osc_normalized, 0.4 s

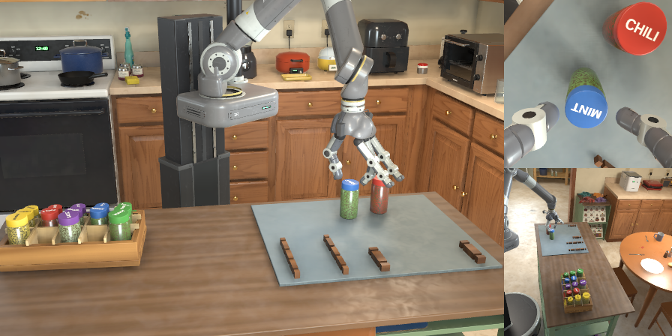R 566 23 130, 4 1 -100, 99 13 4, 55, tips 0 -41 176, 30 122 159, 0 38 178, -30 125 157. Base. Camera 1414 -1100 660, -69 63 -35, 67 74 0

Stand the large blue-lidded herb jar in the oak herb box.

[0.004, 0.004, -0.098, 0.000, 0.000, 0.000, 0.27, 0.000, 0.000, 0.000, 0.000, 0.000, 0.000, 0.000, 0.000, 0.000, 0.000, 0.000, 0.000, 0.000, 0.000, 0.000]
